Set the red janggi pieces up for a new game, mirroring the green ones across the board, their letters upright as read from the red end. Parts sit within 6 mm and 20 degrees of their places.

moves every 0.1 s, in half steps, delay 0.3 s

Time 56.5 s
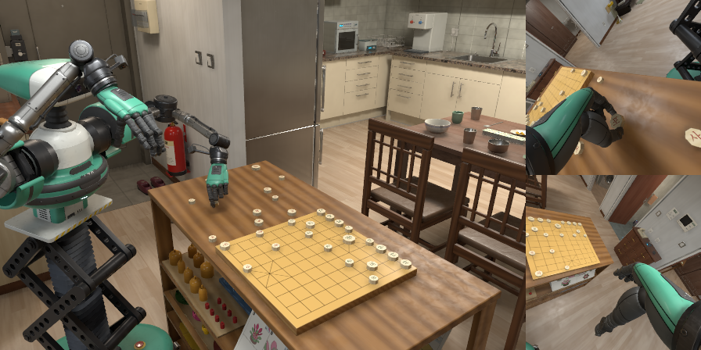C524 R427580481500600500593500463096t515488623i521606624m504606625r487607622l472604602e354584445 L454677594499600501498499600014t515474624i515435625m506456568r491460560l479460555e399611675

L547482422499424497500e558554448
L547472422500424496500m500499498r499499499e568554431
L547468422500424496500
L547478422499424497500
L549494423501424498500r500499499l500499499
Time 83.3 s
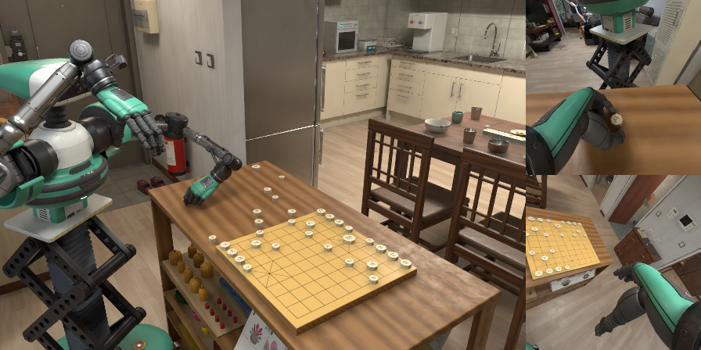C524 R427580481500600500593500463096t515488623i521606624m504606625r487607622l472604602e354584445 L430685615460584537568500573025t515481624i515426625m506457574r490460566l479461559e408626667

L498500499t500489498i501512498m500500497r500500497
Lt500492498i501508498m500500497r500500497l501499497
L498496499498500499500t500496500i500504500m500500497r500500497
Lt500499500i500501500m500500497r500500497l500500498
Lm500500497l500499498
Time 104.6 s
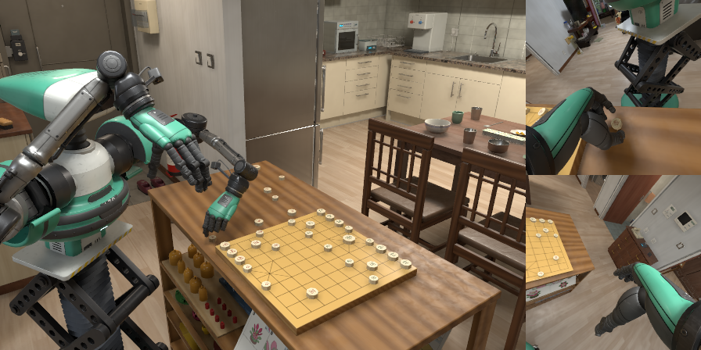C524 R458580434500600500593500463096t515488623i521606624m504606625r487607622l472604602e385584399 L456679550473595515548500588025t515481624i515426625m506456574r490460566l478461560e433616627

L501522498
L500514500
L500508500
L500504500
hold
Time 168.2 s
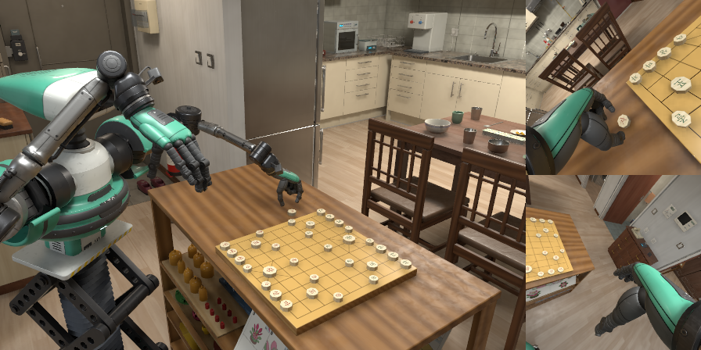C524 R458580434500600500593500463096t515488623i521606624m504606625r487607622l472604602e385584399 L521676590500600500409499458027t515482624i515424625m506456574r490460566l479461560e429610630

hold
L504514500
L509528499
L506528500
L502522501
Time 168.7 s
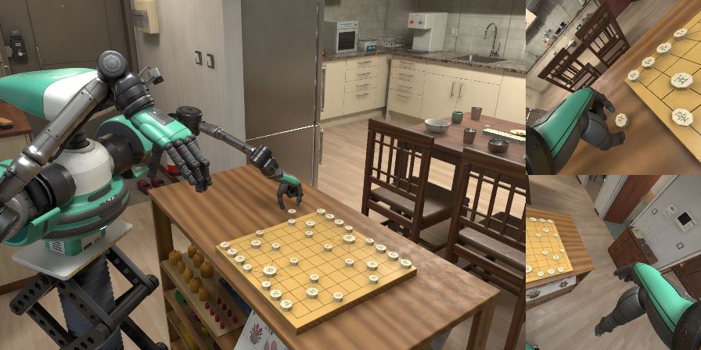C524 R458580434500600500593500463096t515488623i521606624m504606625r487607622l472604602e385584399 L521678590500600500409500458027t515482624i515424625m506456574r490460566l479461560e429610629

L498516499
L498508499
L500502500
hold
L500500500
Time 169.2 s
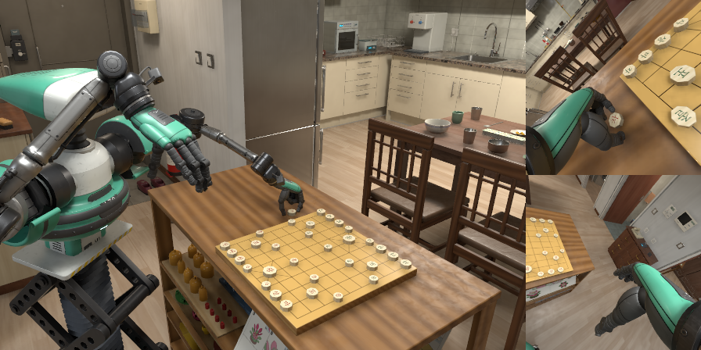C524 R458580434500600500593500463096t515488623i521606624m504606625r487607622l472604602e385584399 L522685590500600500409500458027t515482624i515424625m506456574r490460566l479461560e431612628

hold
Lt500497500i500502500
L501500503t500495500i500504500
L500500504
Lt500496500i500504500
Lt500497500i500504500
Lt500497500i500504500
Lt500497500i500504500
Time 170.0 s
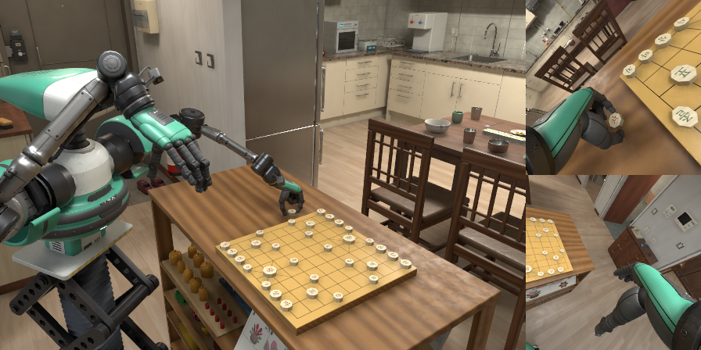C524 R458580434500600500593500463096t515488623i521606624m504606625r487607622l472604602e385584399 L522685591500600500409500458022t515479624i515427625m506456574r490460566l479461560e431612628

Lt500496500i500504500
L500498500i500505500
L500486500t500496500i500505500
L499468497t500497499i500503499
L498450484500502500500t500492498i501507498m500500498r500500498l500499498
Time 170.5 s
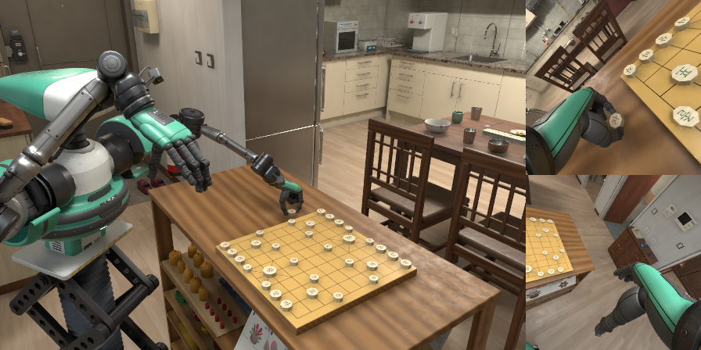C524 R458580434500600500593500463096t515488623i521606624m504606625r487607622l472604602e385584399 L522685591500600500409500458016t515474624i515431625m506456574r490460566l479461560e431612628

L498440462500506500500t501488497i502512497m500500497r500500497l501500497
L497450429500510500500t501488497i502512497m500500497l501499497
L497468399500514500500t501487497i501513497m500500497r500500497l501499497
L498484380500516500500m500500497r500500497e552518468
L500492374500516500500m500500497r500500497l500500498
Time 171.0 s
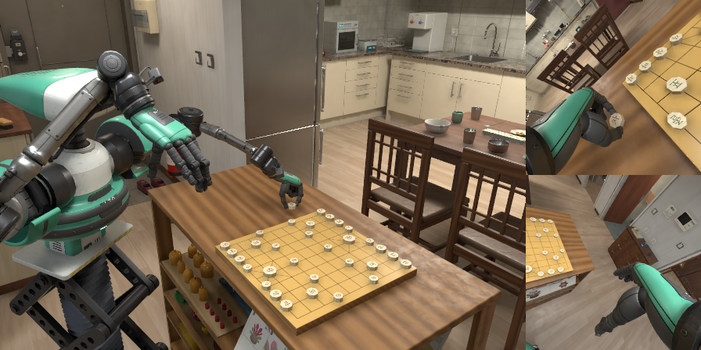C524 R458580435500600500593500463096t515488623i521606624m504606625r487607622l472604602e385584399 L522675587500600500409500460013t515473624i515433625m506456572r490460564l479461558e431611629

L499494372500518500500m500500497r500500497l500500498
L497496373500518500500
L497496373500518500500m500500497r500499497l500499498
L497496373500516500500
L497498373500516500500m500500497l500499498e555518421
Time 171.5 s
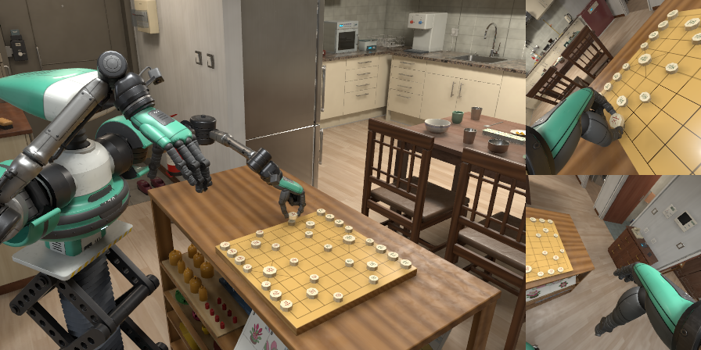C524 R458580434500600500593500463096t515488623i521606624m504606625r487607622l472604602e385584399 L521670555500600500404500474013t515473624i515433625m506456568r491460560l479460554e445616619

L497498373498518499500m500499498r499499499e551512415
L497500373498518499500e546508411
L497502373498518499500
L497500373498516499500m500500499r500498499
L497502373500516500500
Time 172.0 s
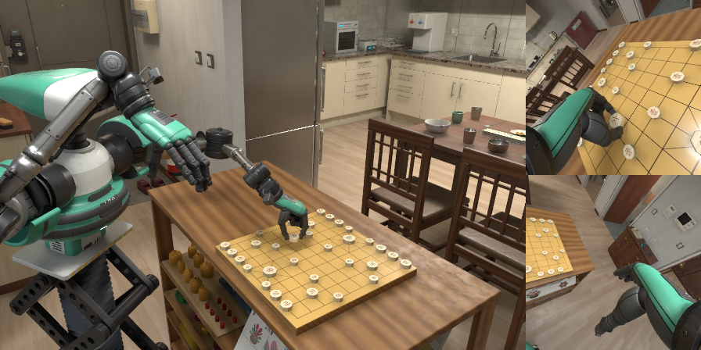C524 R458580434500600500593500463096t515488623i521606624m504606625r487607622l472604602e385584399 L520670520500600500401500490013t515473624i515433625m506456564r490459557l478459551e460622598

L497504371500518500500
L499506372499518497500e508498393
L498506374499516497500
L498504376498516499500
L497506388498516499500
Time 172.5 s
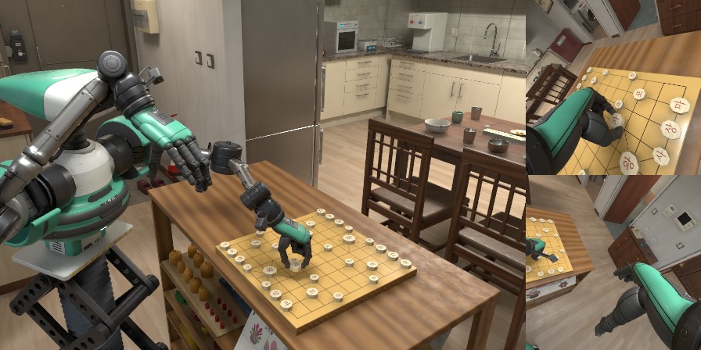C524 R458580434500600500593500463096t515488623i521606624m504606625r487607622l472604602e385584399 L518670485499600501400499506013t515473624i515433625m506455562r490457556l478459551e468625569

L499504409498512499500
L500502444499508497500
L501500477
L502500494
hold
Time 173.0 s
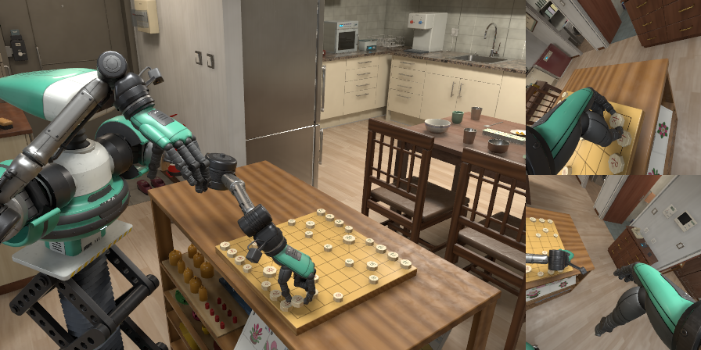C524 R458580434500600500593500463096t515488623i521606624m504606625r487607622l472604602e385584399 L517672453499600501402499520013t515473624i515433625m506455562r490457556l478459551e464623540

L502500501498500499500
hold
L500500500
hold
L499502502
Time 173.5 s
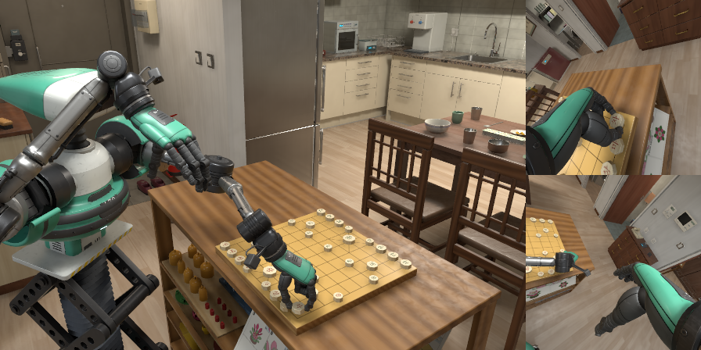C524 R458580435500600500593500463096t515488623i521606624m504606625r487607622l472604602e385584399 L517672450500600500402500522013t515473624i515433625m506455562r490457556l478459551e463623537

L497512501
L497524501
L498528499
L500524500e499504497
L500516500
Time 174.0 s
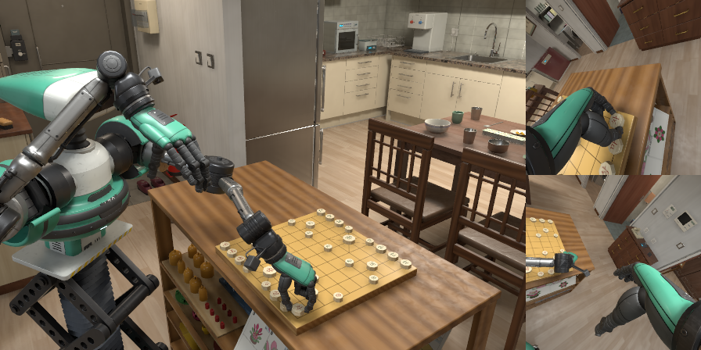C524 R458580434500600500593500463096t515488623i521606624m504606625r487607622l472604602e385584399 L517674450500600500402500522013t515473624i515433625m506455562r490457556l478459551e463624537

L500508500
hold
hold
L500506500
L500506500501500503500
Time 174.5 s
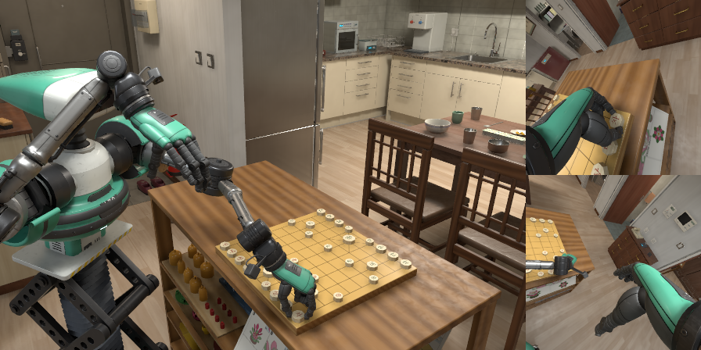C524 R458580435500600500593500463096t515488623i521606624m504606625r487607622l472604602e385584399 L517678450501600500402501522013t515473624i515433625m506455562r490457556l478459551e463626537

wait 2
Lt501491498i502509498
L497508501t500497499i500503499
Lt500501500i500499500
L500506500t500501500i500499500
L500504500t500502500i500498500
L500502500t500502500i500497500
L500488500t500506500i500493500m500500502r500501501l500501501
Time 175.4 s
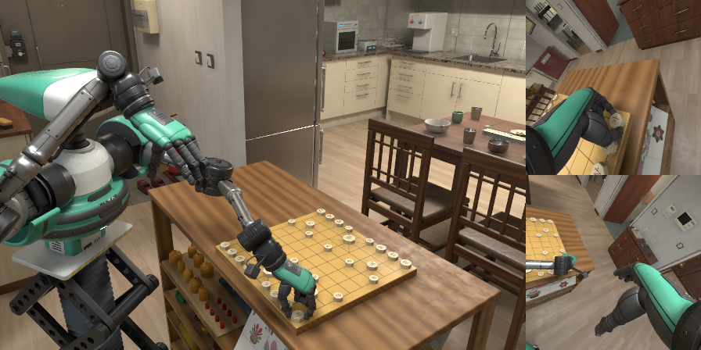C524 R458580435500600500593500463096t515488623i521606624m504606625r487607622l472604602e385584399 L517678450500600500402500522015t515474624i515432625m506455562r490457556l478459551e463626537

L497472501t500509500i500490500m500501506r500501502l501502503
L485456509500496500500t500507500i500493500m500502507r500502506l500502505
L469448517500488500500t500503500i500498500m500501507r500501504
L442448530500478500500m500500506r500501506
L417452543502470501500r500501505l501500502e514488538
L402458554502464501500r500501503e512490533
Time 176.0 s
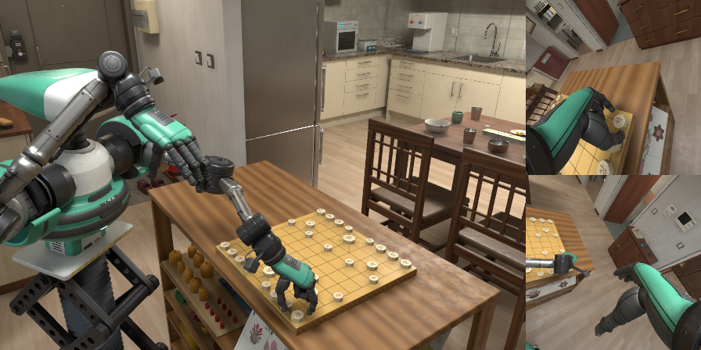C524 R458580434500600500593500463096t515488623i521606624m504606625r487607622l472604602e385584399 L516673450500600500402500521028t515482624i515423625m506457568r490458559l479460554e464624538

L394460558502460501500m500500501r500500502l500500502e507496525
L392464557501460503500l500500502e505484515
L395468556503460503500e508460508
L407468548503464503500e506440500
L425472540503472503500e504424500
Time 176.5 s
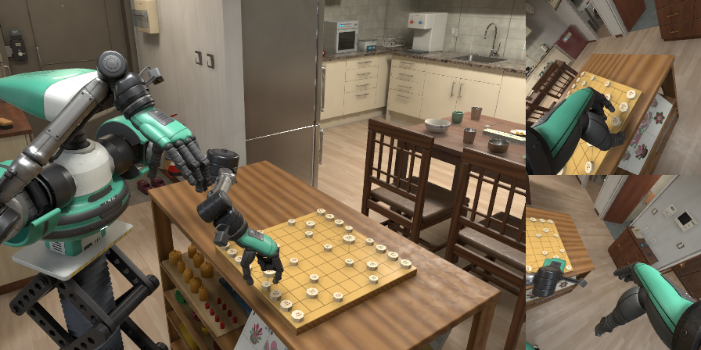C524 R458580434500600500593500463096t515488623i521606624m504606625r487607622l472604602e385584399 L494660462501600499400501492028t515483624i515423625m506457574r490460565l479461558e467622547

L455472525504482502500l500500501e501430498
L479474513e498456495
L491480505503496503500e497470497
L495490502501498503500e497476497
L497494501e498482499
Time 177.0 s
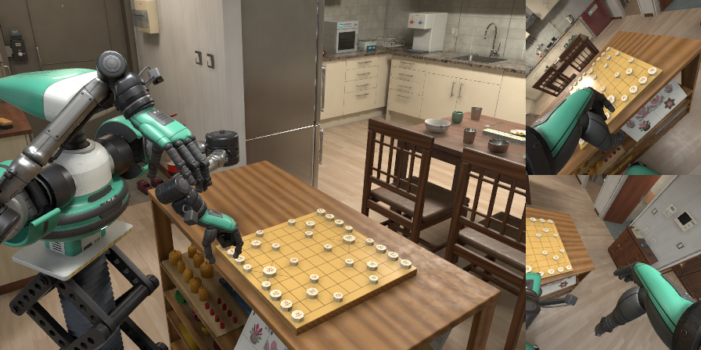C524 R458580434500600500593500463096t515488623i521606624m504606625r487607622l472604602e385584399 L472652474501600499406501465028t515483624i515423625m506457574r490460566l479461559e468607549

Le498484499
hold
hold
hold
hold
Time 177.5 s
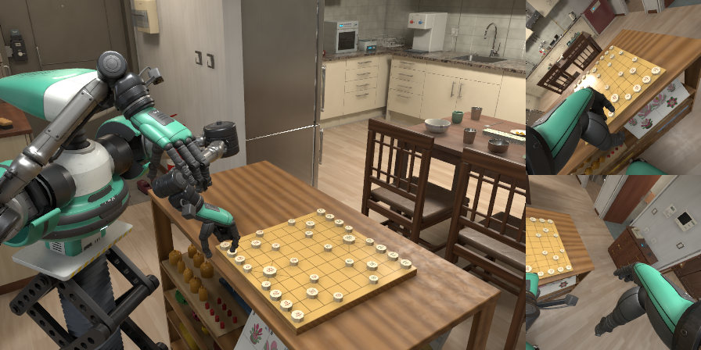C524 R458580434500600500593500463096t515488623i521606624m504606625r487607622l472604602e385584399 L471649475500600500407500463028t515483624i515423625m506457574r490460566l478461560e468600549

hold
hold
hold
hold
hold
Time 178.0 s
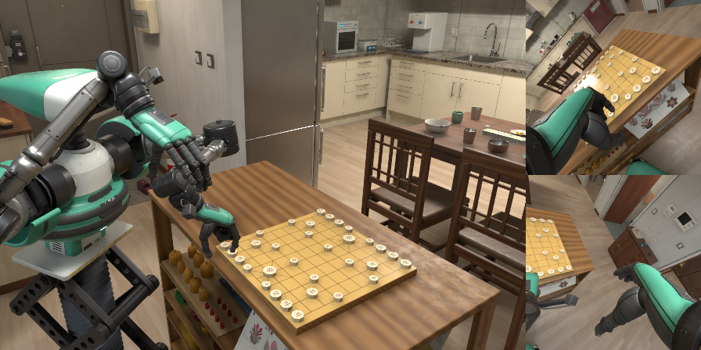C524 R458580434500600500593500463096t515488623i521606624m504606625r487607622l472604602e385584399 L471649475500600500407500463028t515483624i515423625m506457574r490460566l478461560e468600549

hold
hold
hold
hold
hold
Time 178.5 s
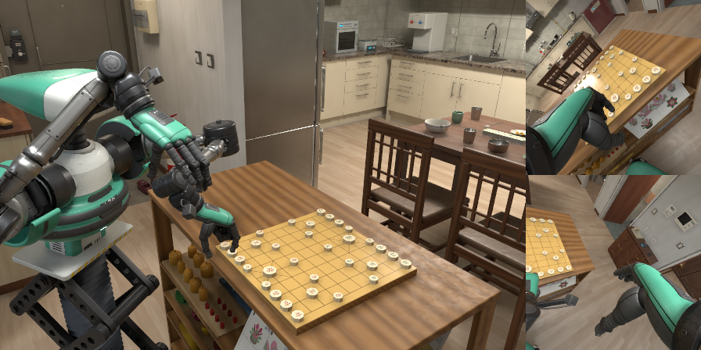C524 R458580434500600500593500463096t515488623i521606624m504606625r487607622l472604602e385584399 L471649475500600500407500463028t515483624i515423625m506457574r490460566l478461560e468600549

done
